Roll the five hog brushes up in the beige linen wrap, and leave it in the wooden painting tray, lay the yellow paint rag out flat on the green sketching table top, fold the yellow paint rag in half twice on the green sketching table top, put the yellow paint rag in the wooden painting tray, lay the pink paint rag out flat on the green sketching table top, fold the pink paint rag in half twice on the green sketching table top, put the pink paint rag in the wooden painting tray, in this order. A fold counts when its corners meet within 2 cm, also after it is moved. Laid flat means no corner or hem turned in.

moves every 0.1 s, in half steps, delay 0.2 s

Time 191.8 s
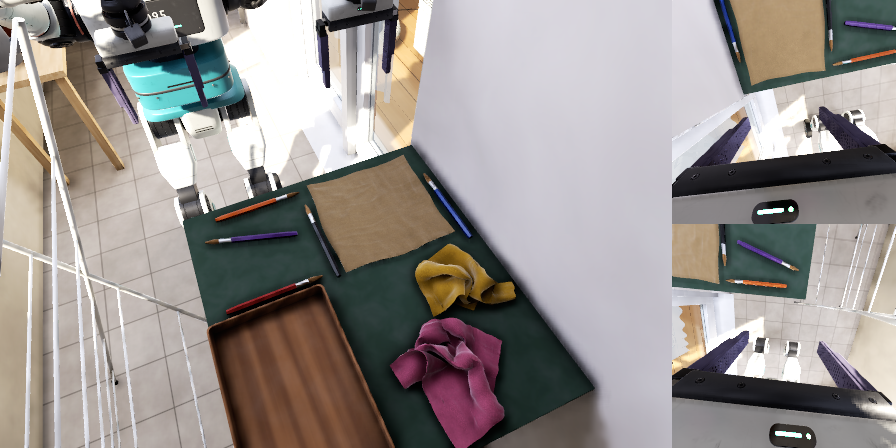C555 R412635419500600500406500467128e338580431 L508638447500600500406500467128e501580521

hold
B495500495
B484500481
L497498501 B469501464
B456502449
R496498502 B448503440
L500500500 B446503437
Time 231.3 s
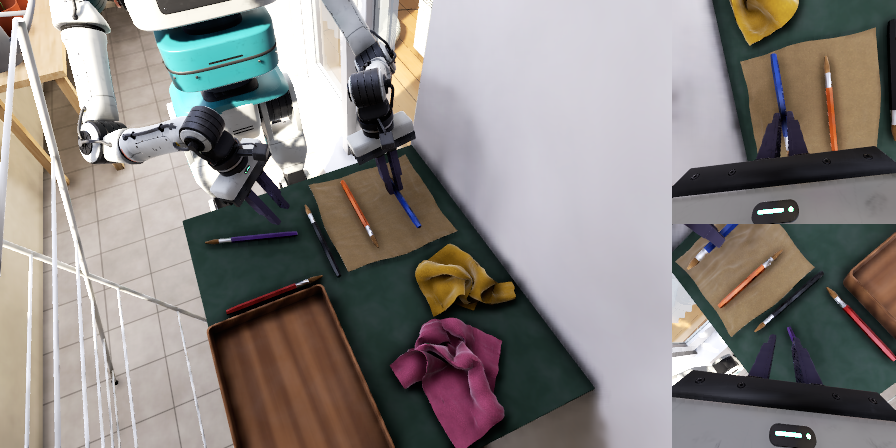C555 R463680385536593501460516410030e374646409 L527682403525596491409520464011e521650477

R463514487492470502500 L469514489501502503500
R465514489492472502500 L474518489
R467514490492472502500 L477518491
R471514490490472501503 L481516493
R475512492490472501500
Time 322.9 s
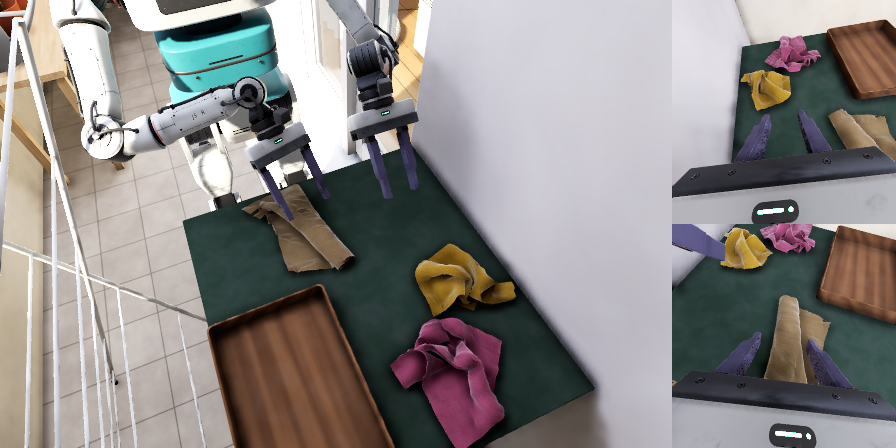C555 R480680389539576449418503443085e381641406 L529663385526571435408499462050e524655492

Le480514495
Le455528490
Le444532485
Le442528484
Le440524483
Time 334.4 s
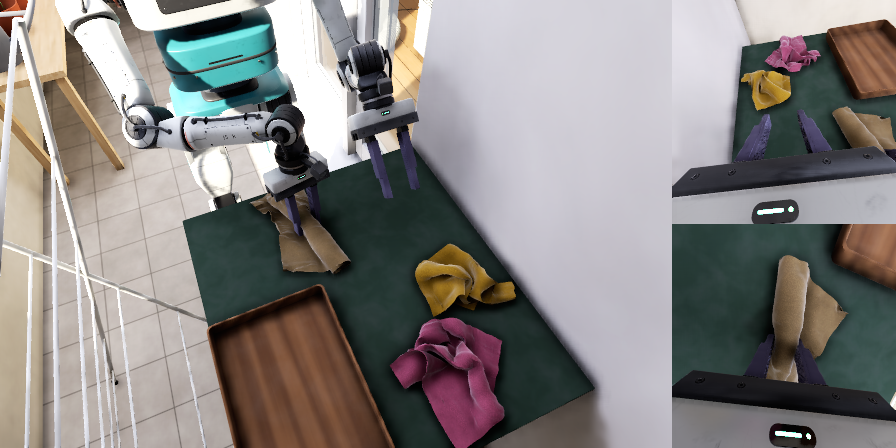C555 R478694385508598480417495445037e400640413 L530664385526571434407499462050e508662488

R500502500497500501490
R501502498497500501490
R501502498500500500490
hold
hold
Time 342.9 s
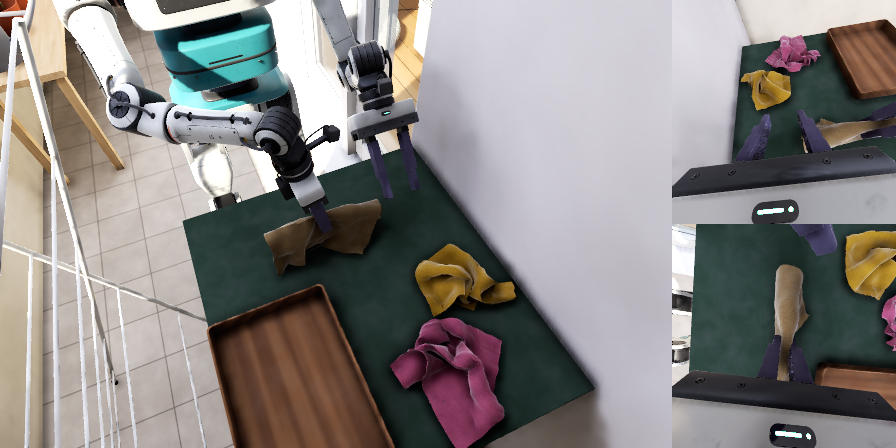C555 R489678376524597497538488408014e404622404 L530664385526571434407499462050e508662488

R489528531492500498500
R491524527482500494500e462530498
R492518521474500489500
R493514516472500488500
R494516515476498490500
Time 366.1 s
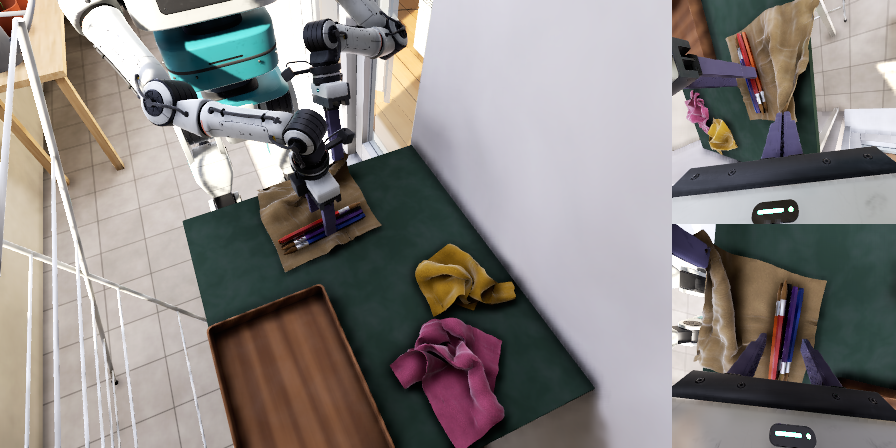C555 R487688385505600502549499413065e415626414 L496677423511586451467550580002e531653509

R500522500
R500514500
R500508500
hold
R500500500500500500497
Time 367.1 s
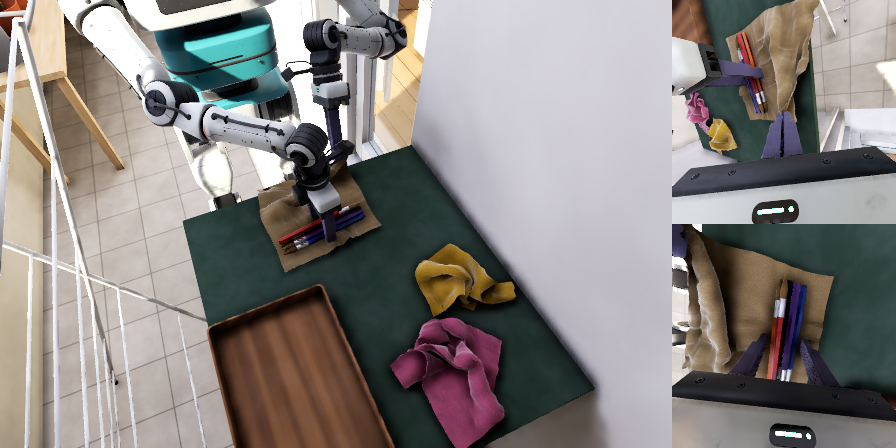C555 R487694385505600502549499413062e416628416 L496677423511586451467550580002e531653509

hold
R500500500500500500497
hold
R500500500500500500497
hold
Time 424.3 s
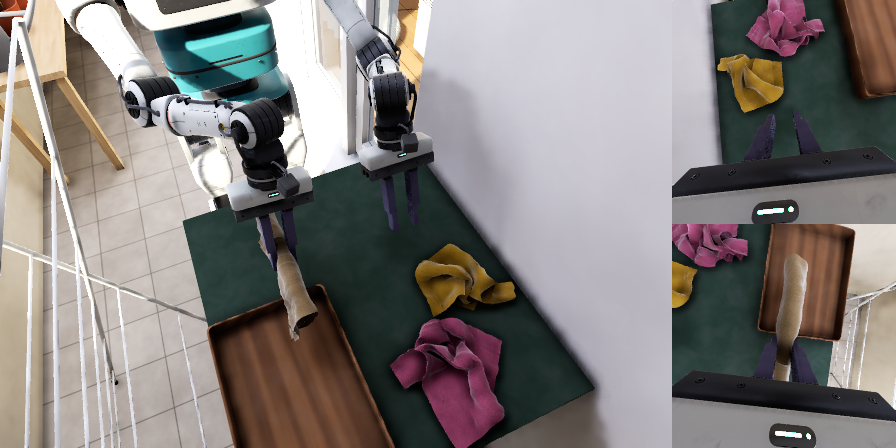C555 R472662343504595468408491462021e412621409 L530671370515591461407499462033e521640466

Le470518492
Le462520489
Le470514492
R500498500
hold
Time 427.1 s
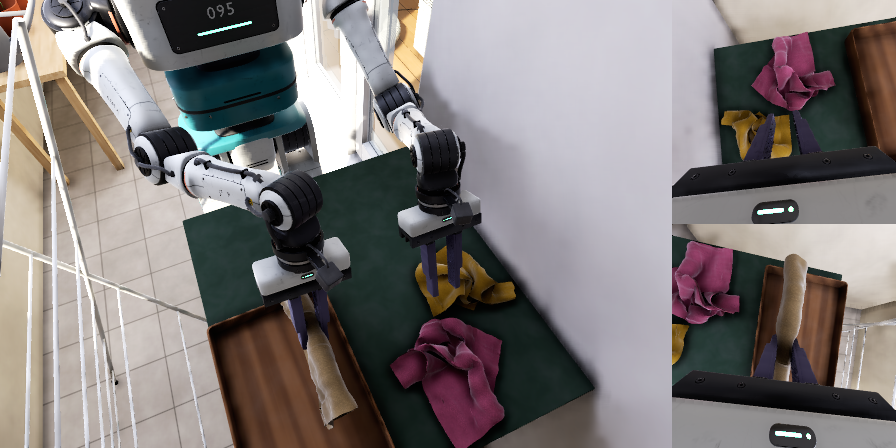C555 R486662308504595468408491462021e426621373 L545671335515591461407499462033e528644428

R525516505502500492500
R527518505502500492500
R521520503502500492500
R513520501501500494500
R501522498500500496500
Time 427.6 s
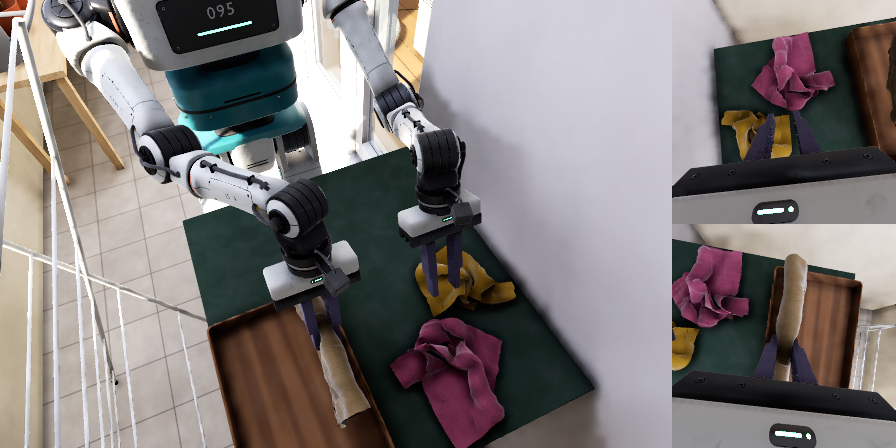C555 R492666309510595470408498462021e428621374 L545671335515591461407499462033e528644428

R489522496
R479520492
R476518490499500502500
R472514488499500506500
R469510486497500510500
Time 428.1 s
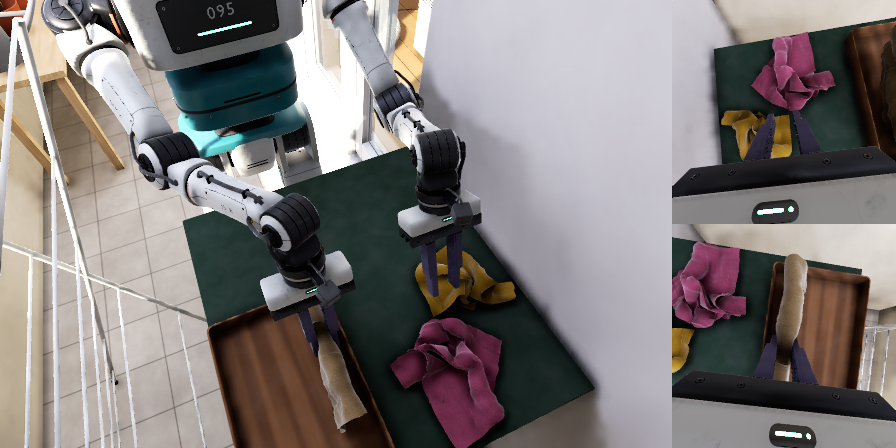C555 R490672308513594470408500462021e425625375 L545671335515591461407499462033e528644428

R466508487497500510500
R466508487497500510500
R464506486496500511500
R466508487496500511500
R468508488495500513500
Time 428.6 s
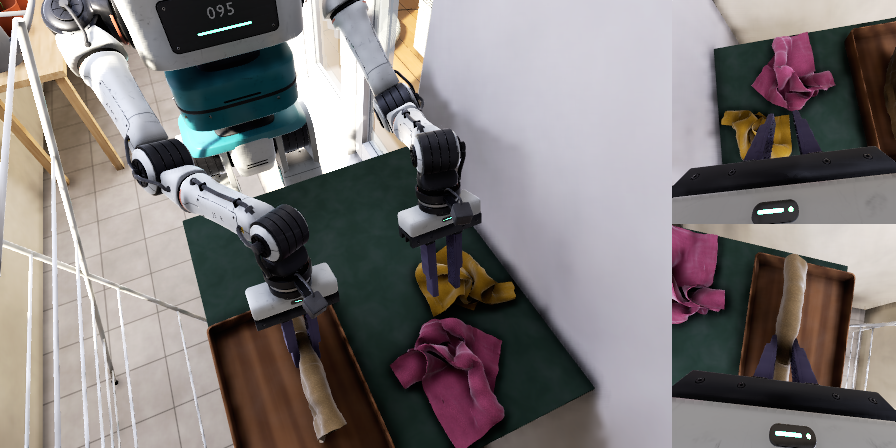C555 R481675304505594467408491462021e422628373 L545671335515591461407499462033e528644428

R469510489494500515500
R471510490494500515500
R471512490494500515500
R471512490493500516500
R473512491493500516500
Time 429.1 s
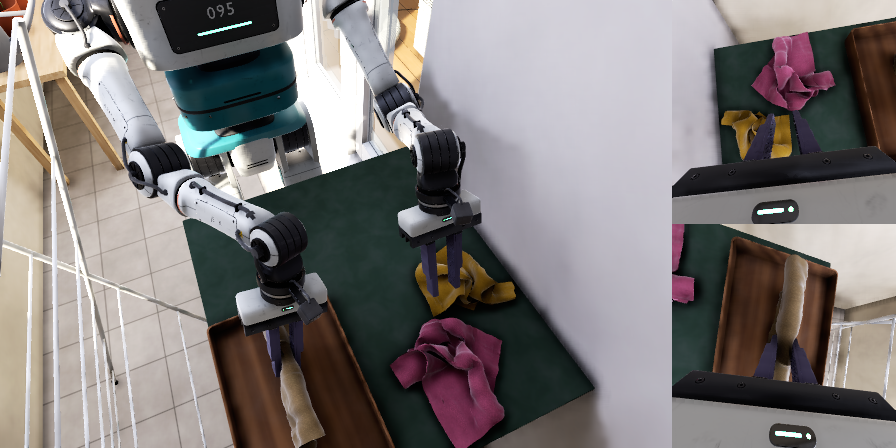C555 R473678301493592462410478463021e420629373 L545671335515591461407499462033e528644428

R476512490493500516500
R476514490493500516500
R477512491491500515500
R477512491491500515500
R476514493493500516500
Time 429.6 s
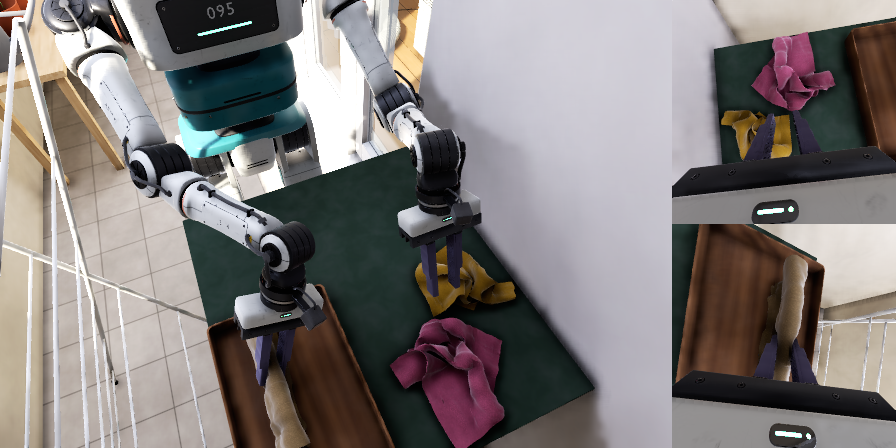C555 R465682298479587455415461465021e420630373 L545671335515591461407499462033e528644428

R477512491494498515500
R479512492493500512500
R479512492495500509500
R481512493498500508500
R480510490497500510500
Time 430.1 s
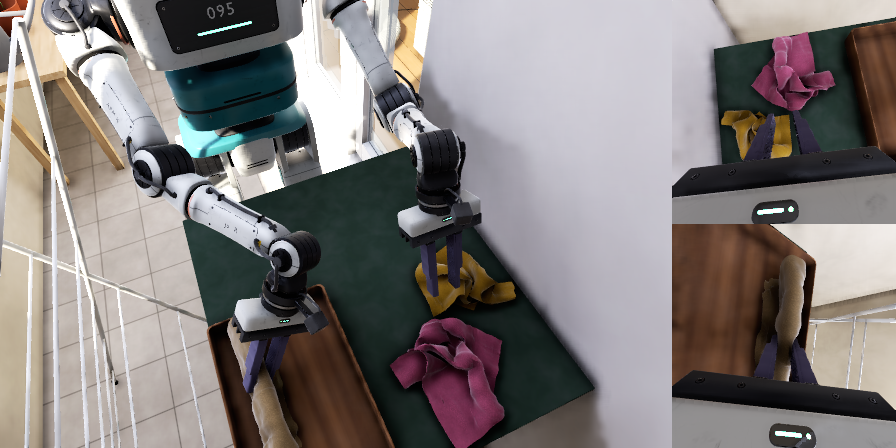C555 R459685296468580450421448468021e420631374 L545671335515591461407499462033e528644428

R484508493497500510500
R489506496496500507500
R495502497
hold
hold
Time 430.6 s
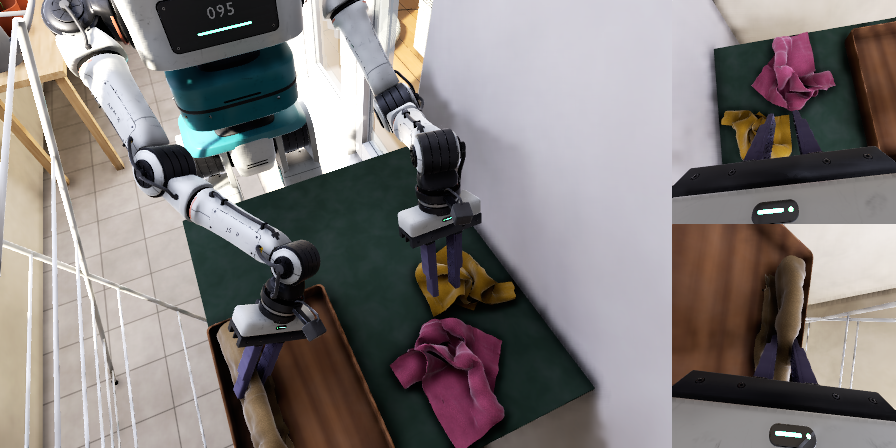C555 R455688294462576447425441469021e421631375 L545671335515591461407499462033e528644428

hold
hold
hold
hold
hold
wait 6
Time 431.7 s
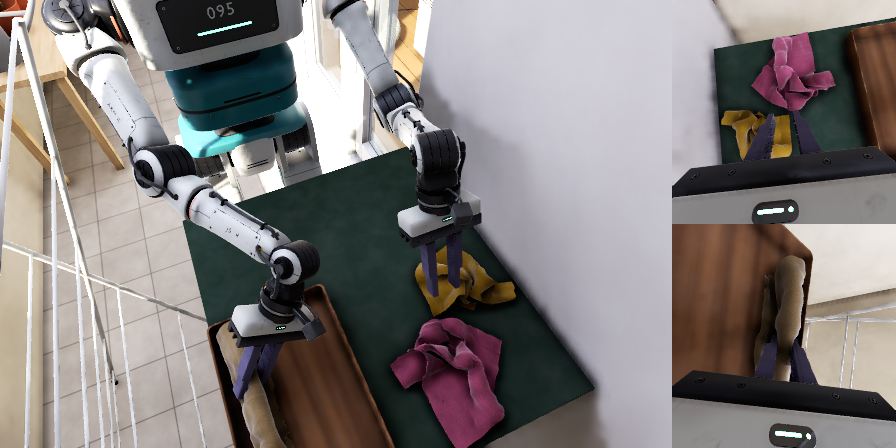C555 R455688294462576447425441469021e420631375 L545671335515591461407499462033e528644428

hold
hold
hold
hold
hold
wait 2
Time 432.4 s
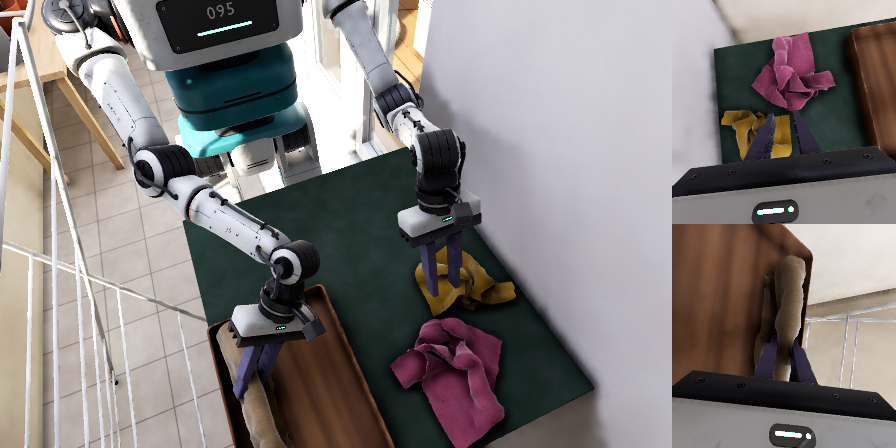C555 R455688294462576447425441469021e420631375 L545671335515591461407499462033e528644428

hold
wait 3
R500500500497500505500
R500502500494498510500
R502502501493498512500
R502502501493498512500
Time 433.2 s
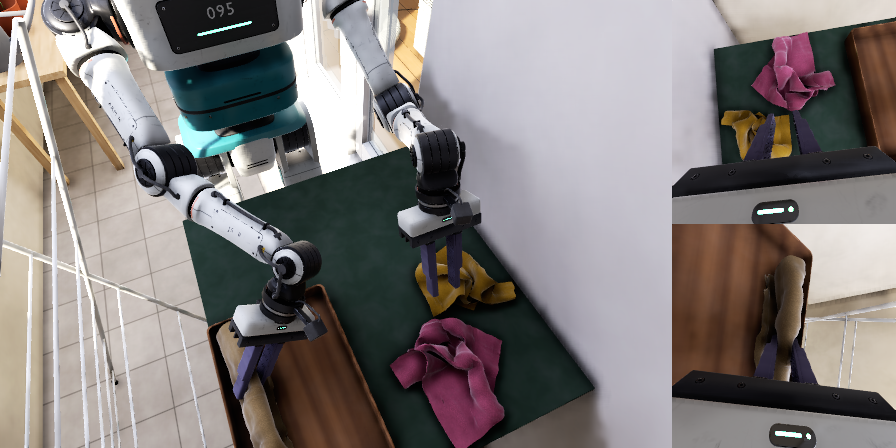C555 R455688294460574446427439470021e421631375 L545671335515591461407499462033e528644428

R502500501
R502500501499500502500
hold
hold
hold
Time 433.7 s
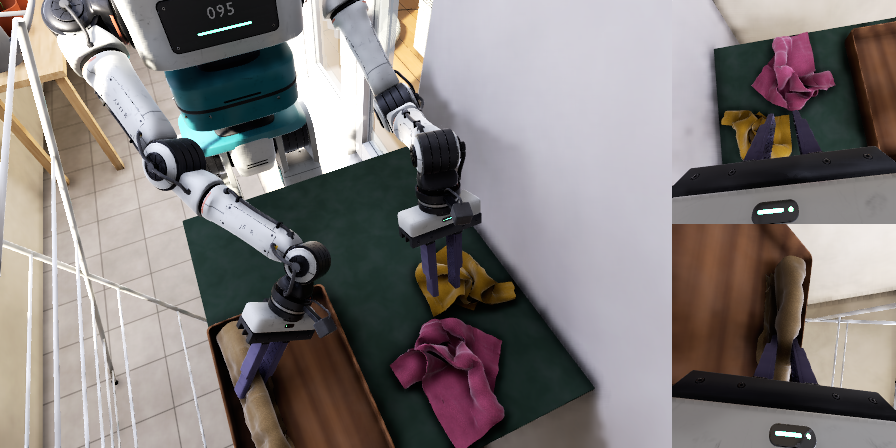C555 R455688294456569443431433472021e425630377 L545671335515591461407499462033e528644428

R497498501500500500510
R496498500500500500506
hold
R498498499500500500509
R498498499
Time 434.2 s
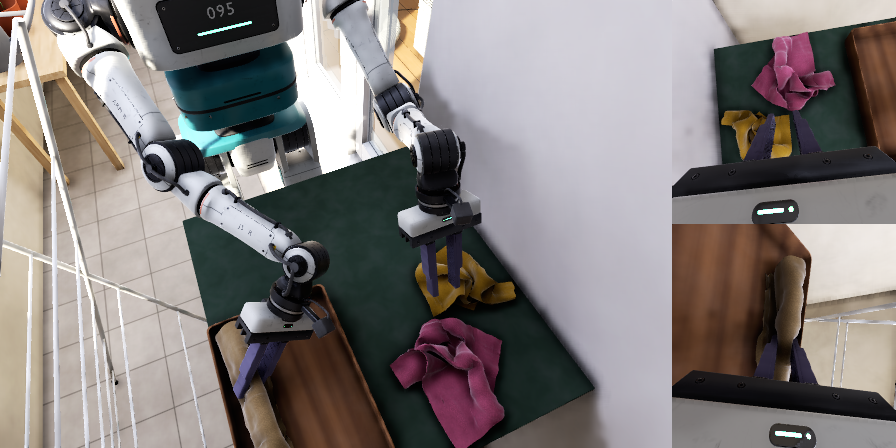C555 R454688294456570443431433472029e424630377 L545671335515591461407499462033e528644428

R497498498500500500507
R498498499
R500496500
R502496501
R504496505
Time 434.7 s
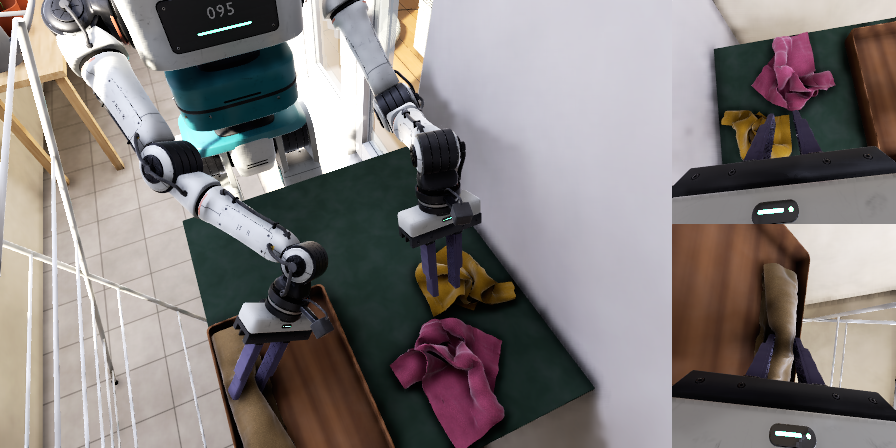C555 R454688294456570443431433472035e424630376 L545671335515591461407499462033e528644428

R509494508
R513492510499498497500
R514492511
R512492512499500497503
R514490511500500496500
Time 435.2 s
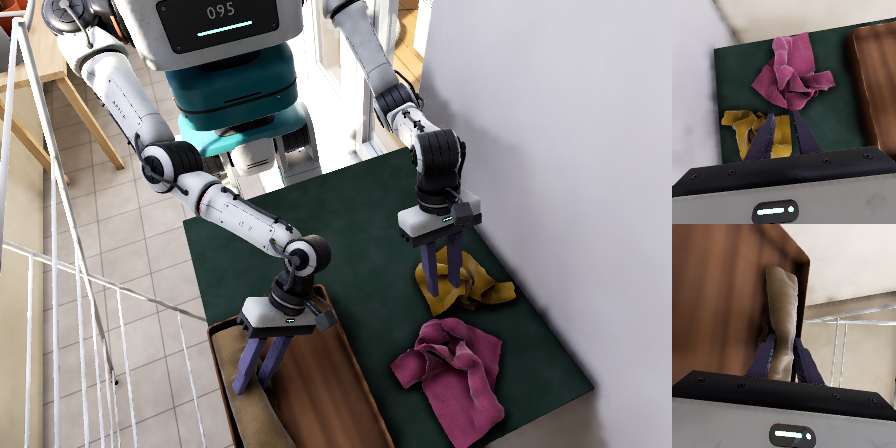C555 R456686295458570442430434471035e423631377 L545671335515591461407499462033e528644428

R516490512502498492504
R515488514502498492500
R512488514502500492505
R512486514502500492500
R510482515503500490500
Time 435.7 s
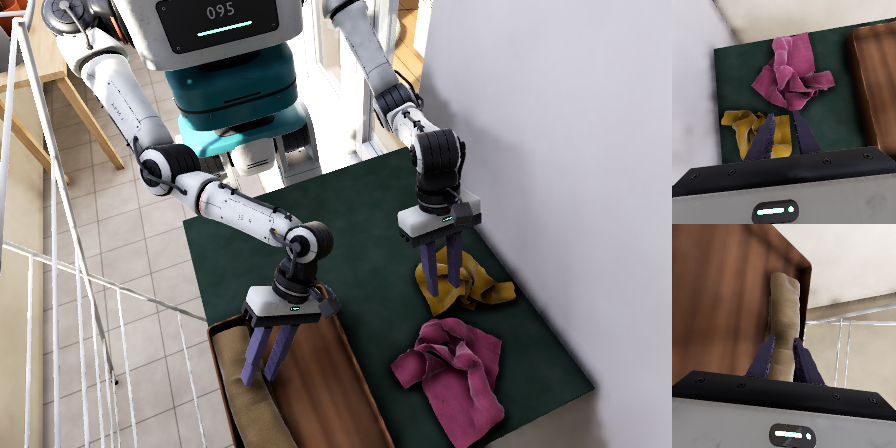C555 R460683299462573443427439470034e422633377 L545671335515591461407499462033e528644428

R506476517505498484500
R502472520508500479500
R499468521510500476500e463514487
R500466523510500476500
R499468521509500477500
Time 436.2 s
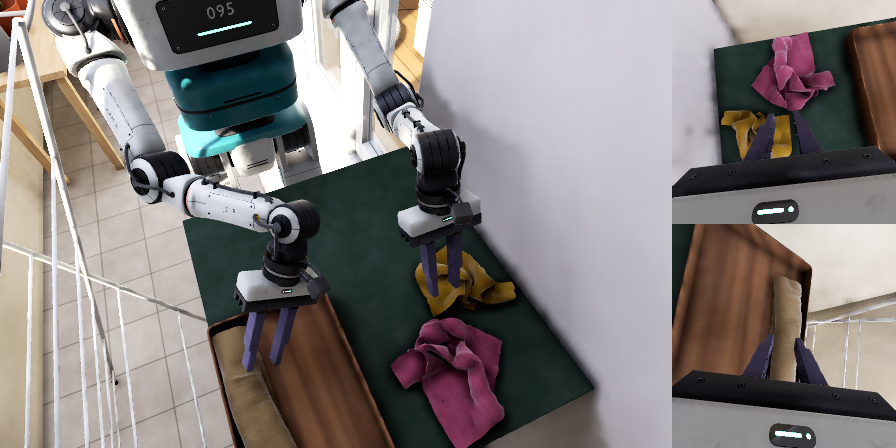C555 R462677304474580446419452467039e416637376 L545671335515591461407499462033e528644428

R501474517508500479500
R501484510505500487500
hold
hold
hold
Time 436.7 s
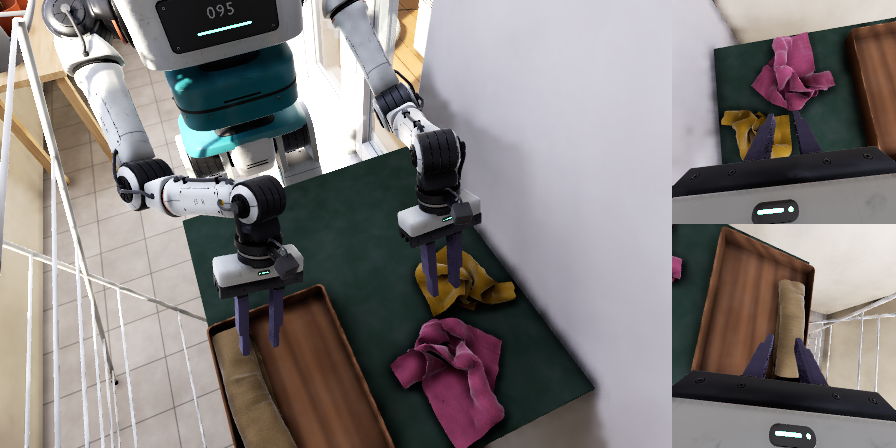C555 R462670308490587452412469464039e409640375 L545671335515591461407499462033e528644428

R498502511502490492500 L498516499511502502500
R497502521505480484497 L496536500519504504500
R492502525506478482500 L492546498523504504500
R492500530505478484500 L495548497523504504500
R491500532505478484500 L498546499521504503500
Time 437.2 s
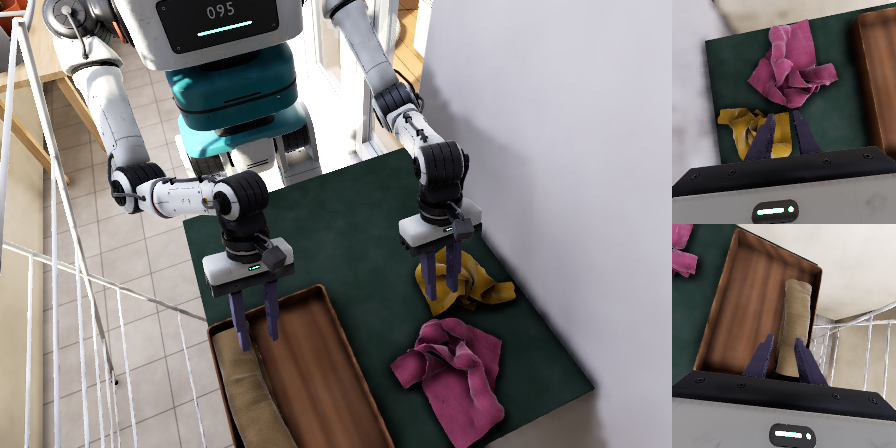C555 R462670311501588453414477455037e405644375 L544677335513594469407501464033e528642426

R491500532506478485500 L496542502519504504500
R493500528507478484500 L497534501512502503500
R496500523505480484500 L500528500
R497500512503488490497 L502526501
L500526500
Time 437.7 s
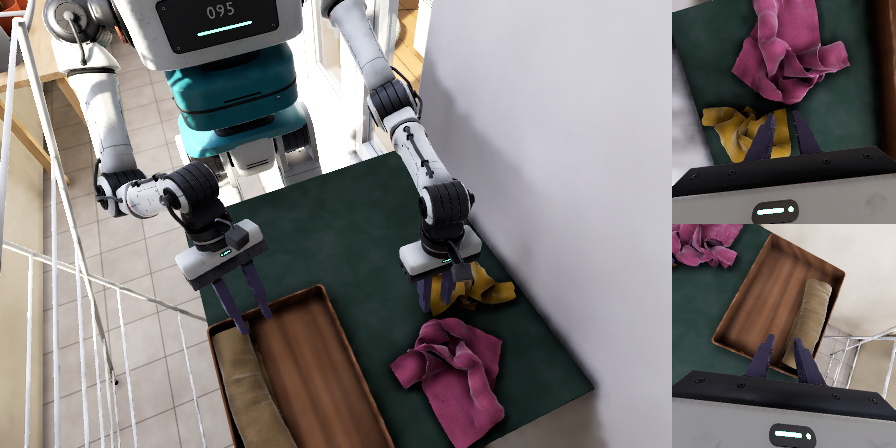C555 R460670319524588460423492437036e392652380 L543688335509599485406503467033e524634418

R502500501 L500524500
L500520500
L500514500
L498508499500500500495
L500504500
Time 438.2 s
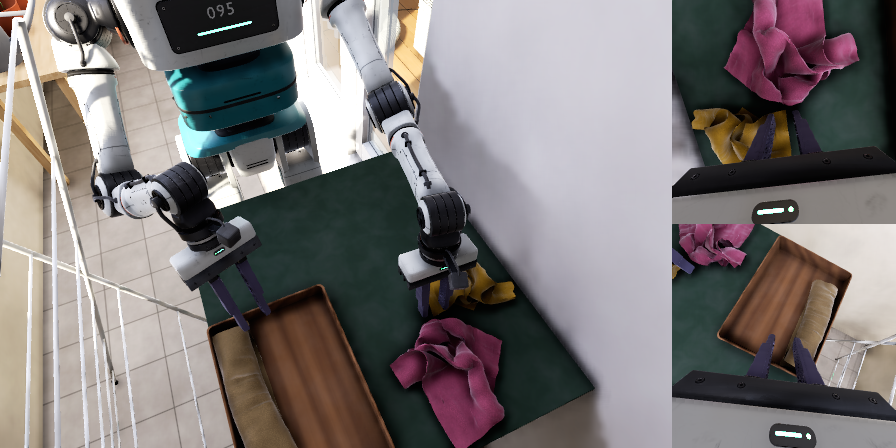C555 R459670320528588462425495434033e390653381 L543694335509598485406503467033e524636418

L502502501500500500494
L503502502500500500496
L505502503500500500494
L506502501500500500496
L506502501500500500494
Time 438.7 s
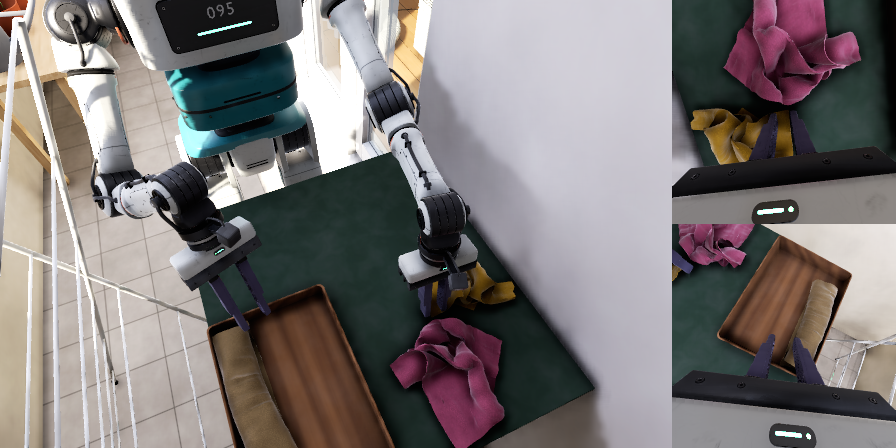C555 R459670320527588462425495434033e390653381 L543694335509598485406504467024e524636418

L508502502
L508502502500500500497
hold
L503502502
L503502502500498500496
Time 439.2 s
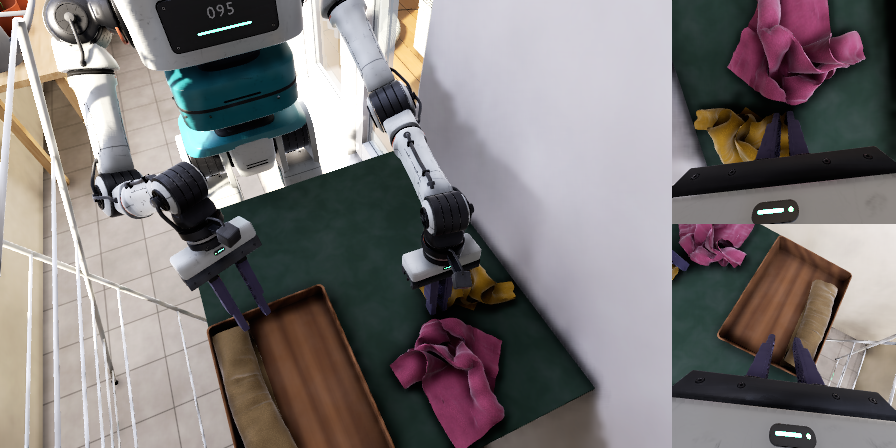C555 R459670320527588462425495434033e390653381 L545694335509598485406504467012e524636419

hold
L500502500500500500497
hold
hold
hold
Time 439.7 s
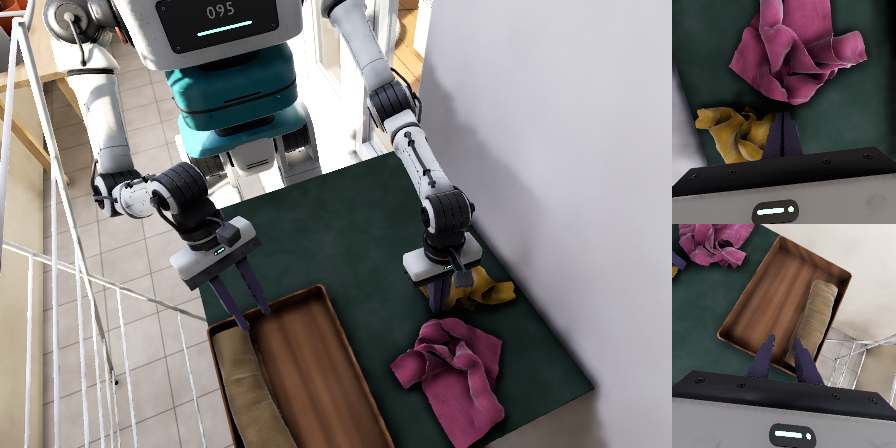C555 R459670320527588462425495434033e390653381 L546694336509598485406504467002e525636419

L500502500500500500497
hold
hold
L500502500500500500504
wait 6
L495492497496500502500
L490482497495500504500
L488476497493500503500
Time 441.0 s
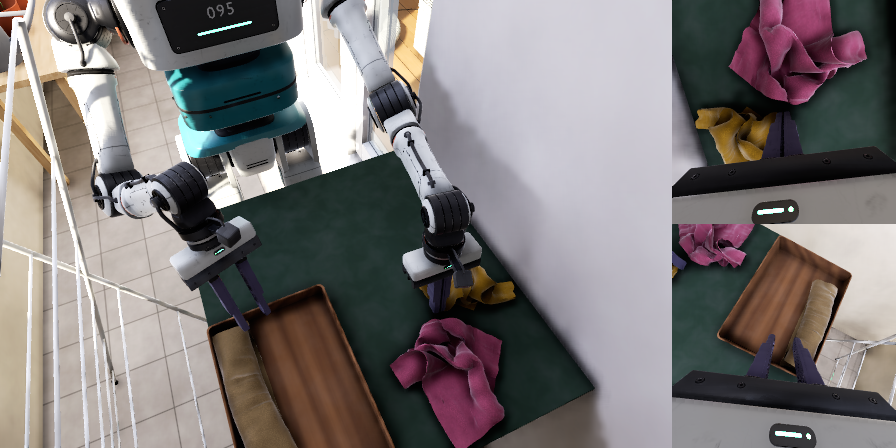C555 R459670320527588462425495434033e390653381 L545694336509598484406503467002e525636419

L483476497495500501500
L474484496496506502500
L466490494496510502500
L458492492496512502500
L454492491496512502500
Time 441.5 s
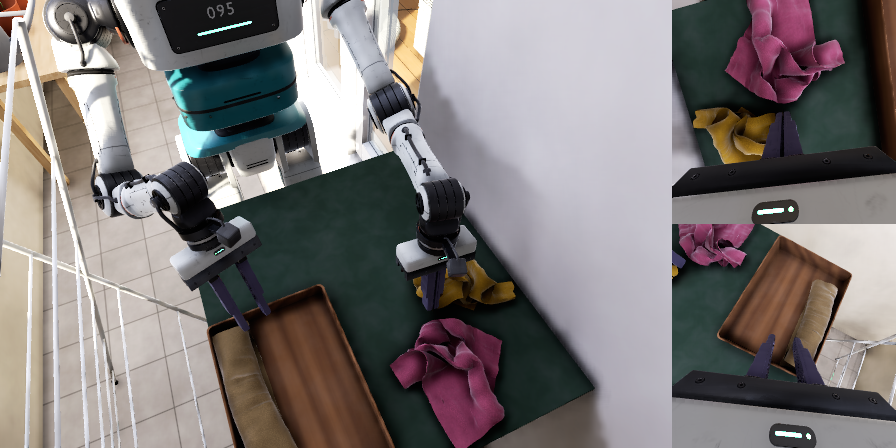C555 R459670320527588462425495434033e390653381 L540689335506598479405499469002e525639421

L457496493496512502500
L464498495498512503500
L479498497
L494498499499502502500
hold
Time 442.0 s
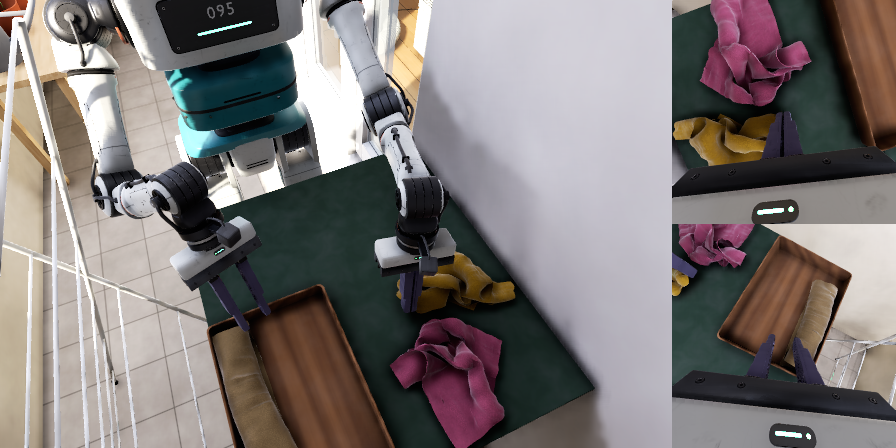C555 R459670320527588462425495434033e390653381 L530688333502597476402497479002e522641422

hold
hold
L479500499500506500500
L459500499499512502500
L451500501499514502500
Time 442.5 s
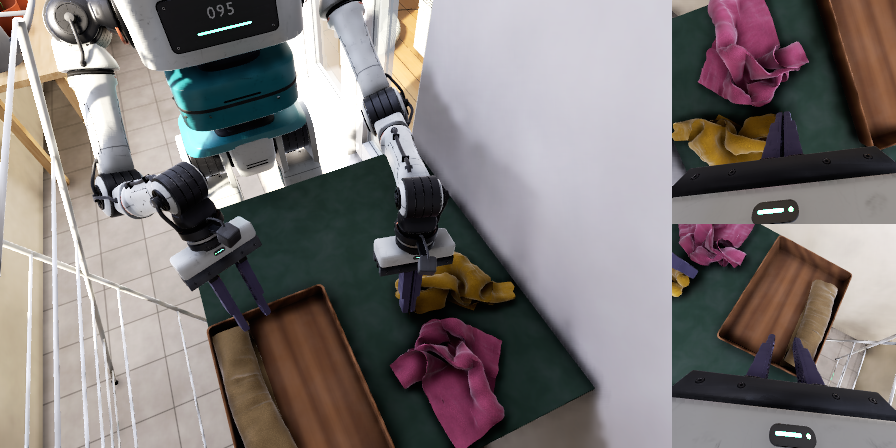C555 R459670320527588462425495434033e390653381 L529687333501597476402496480002e522641422

L450502505501514503500
L451500513501518503500
L454500522501522503500
L460500528501522503500
L467500525501522503500
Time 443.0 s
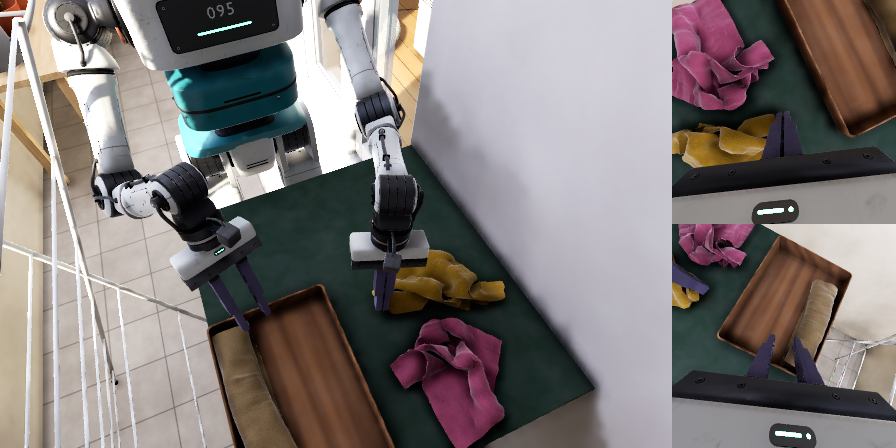C555 R459670320527588462425495434033e390653381 L516687335496597475400494496002e518644422

L480502514
hold
L500500500
hold
B498500500
B491500500
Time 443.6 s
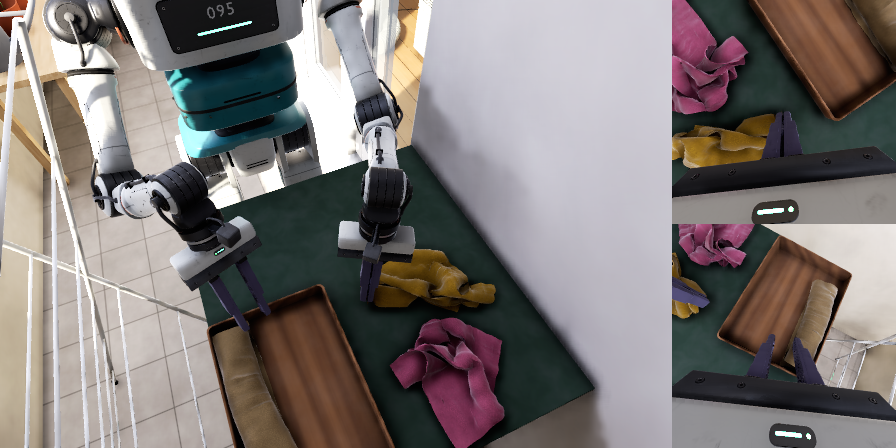C555 R459670320527588462425495434033e390653381 L510688339491597477401493507002e518647425

B478500500
L498496503498502499500 B463500500
L498496503 B451500500
B445500499
B446500499
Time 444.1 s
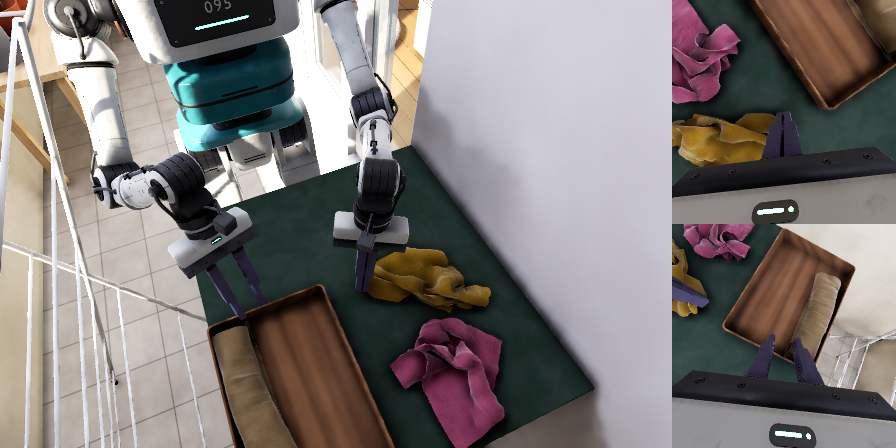C555 R456670328527588462425495434033e386653389 L507688347491597477401493508002e514647434

L500500500 B452500500
B462500500
B476500500
B491500500
L502504497502500501500
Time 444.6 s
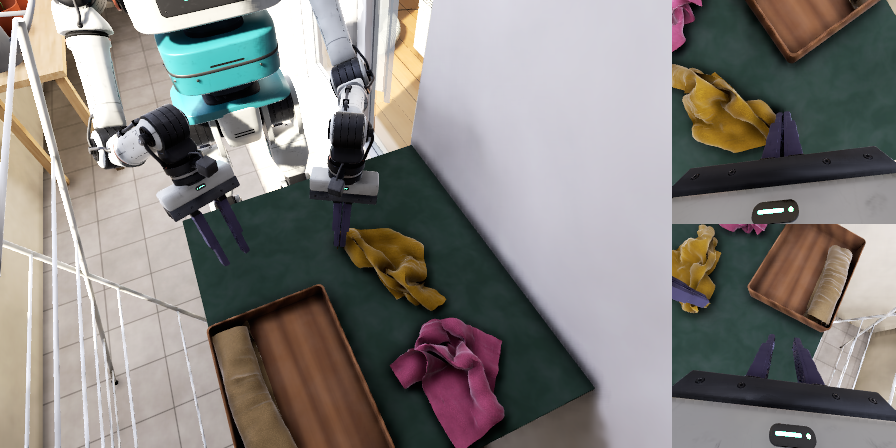C555 R445670354527588461425495434033e376653414 L496687372492597476401493508002e504648459

hold
hold
hold
hold
hold
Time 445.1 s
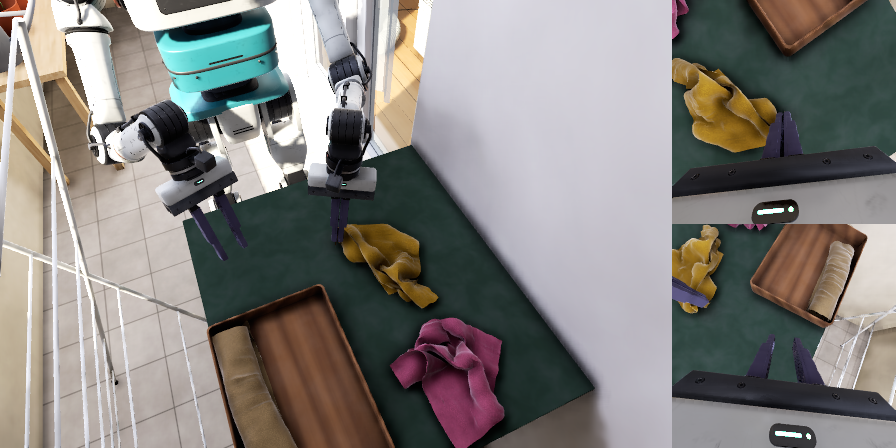C555 R445670356527588462425495434033e375653416 L495688374491597477401493508002e503647461

R496500500501494498500 L487500502500498500500
R491500499502488497500 L472500504
R488500497504486498500 L461502507500498500500
R488502497504486498500 L458502508500496500500
R487500499504486498500 L458502508
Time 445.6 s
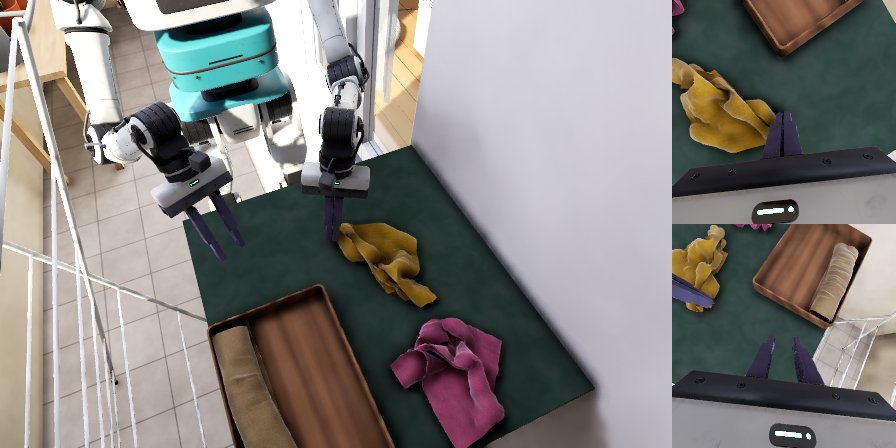C555 R443670356531588464429497430033e373653416 L491688375492597476400493507002e502648461

R484500500504486498500 L455502506500498500500
R483502497504486498500 L452504506500496500500
R485502498504486498500 L450504505499494502500
R487500499504486498500 L446506505499494502500
R488500497504486498500 L446506505499494502500
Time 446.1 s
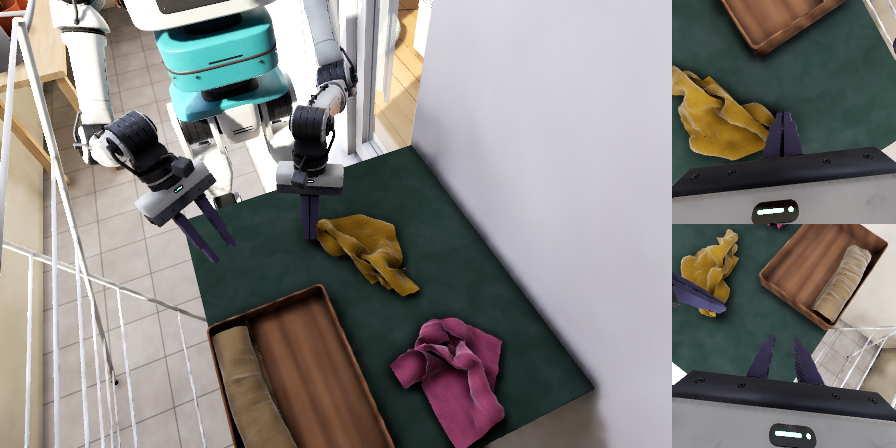C555 R440670355537589472439501421033e368653415 L479688377493597476400493503002e496651462

R489500498504488498500 L450506503498494499500
R491498499502488497500 L457508502498494499500
R496500500502492497500 L464510502500494500500
L470510499499496502500
L476512497500496500500
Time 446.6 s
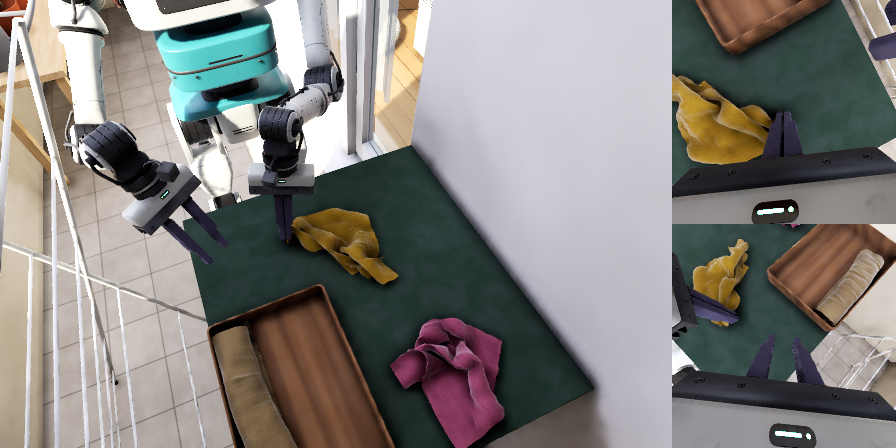C555 R436670355543588480449505414033e365652414 L466690378494596474400493498002e488653462

L479510499500496500500
L488506500
hold
hold
hold
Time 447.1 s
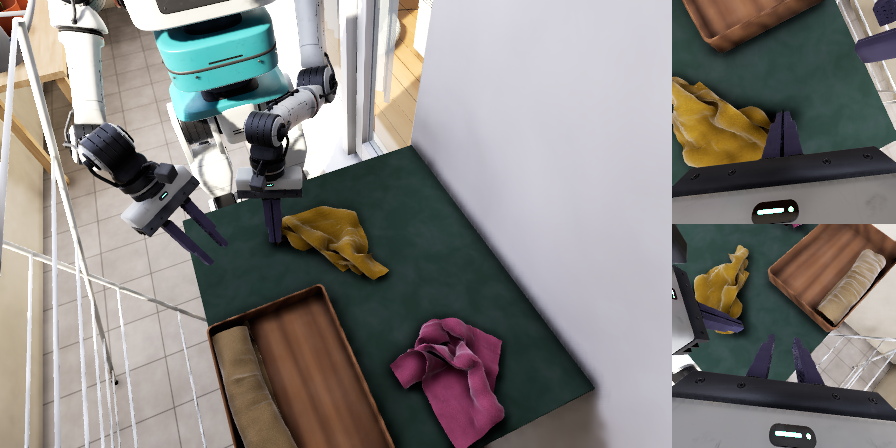C555 R437670355543588480449506414033e364652414 L460693377495596474400493495002e484654462

hold
hold
L500500500
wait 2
L516474500489496498500
L533448499479494497500
R500500500 L544432500476494497500
L545428499477494496500
L544426496476494493500
